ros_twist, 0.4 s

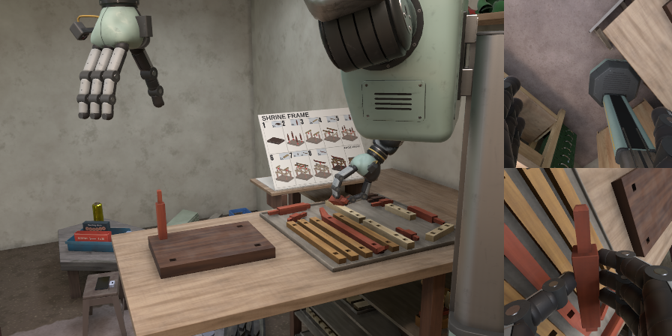R 272 -410 130, 52 40 -75, 73 25 64, 19, tips 0 -19 144, 23 17 147, 0 17 147, -23 17 147. L 429 315 486, 0 0 -100, 0 -100 0, 126, tips 0 76 145, 23 -74 147, 0 -74 147, -23 -74 147. Base. Camera -80 901 559, 43 -87 -24, -90 -44 -3

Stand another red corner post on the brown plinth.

right_twist: {linear: {x: 0.172, y: 0.196, z: 0.029}, angular: {x: 1.12, y: -0.23, z: -0.32}}
right_gripper: {position: 0.004}
right_thumb: {thumb_x: 0.000, thumb_y: 0.000, thumb_z: 0.000}
right_index: {index_x: 0.000, index_y: 0.000, index_z: 0.000}
right_middle: {middle_x: 0.000, middle_y: 0.000, middle_z: 0.000}
right_ring: {ring_x: 0.000, ring_y: 0.000, ring_z: 0.000}
left_twist: {linear: {x: 0.000, y: 0.000, z: 0.000}, angular: {x: 0.00, y: 0.00, z: 0.00}}
left_gripper: {position: 0.126}
left_thumb: {thumb_x: 0.000, thumb_y: 0.000, thumb_z: 0.000}
left_index: {index_x: 0.000, index_y: 0.000, index_z: 0.000}
left_middle: {middle_x: 0.000, middle_y: 0.000, middle_z: 0.000}
left_ring: {ring_x: 0.000, ring_y: 0.000, ring_z: 0.000}
cmd_vel: {linear: {x: 0.000, y: 0.000}, angular: {z: 0.000}}
